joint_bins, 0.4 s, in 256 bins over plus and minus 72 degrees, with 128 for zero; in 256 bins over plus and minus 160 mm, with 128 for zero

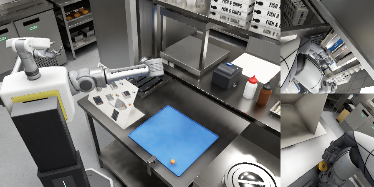R joints -7 92 -30 88 -38 45 84, 428 -544 939, 2 0 -100, 55 84 0, 31, tips 15 27 134, 26 74 136, 7 75 136, -11 45 63. L joints 47 17 -14 80 111 -69 119, 700 -58 1210, -7 -78 62, 2 62 78, 50, tips 13 -17 134, 26 -84 135, 7 -84 135, -11 -44 71. Torso joints 820. Base. Camera -1048 -313 2113, 75 -15 -65, -23 -97 -5

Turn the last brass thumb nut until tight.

168 112 110 102 97 193 76 85 128 128 128 128 128 128 128 128 128 128 127 132 128 128 128 129 128 128 128 124 128 128 128 128 128 128 128 128 128 128 128 128 128 128 128 128
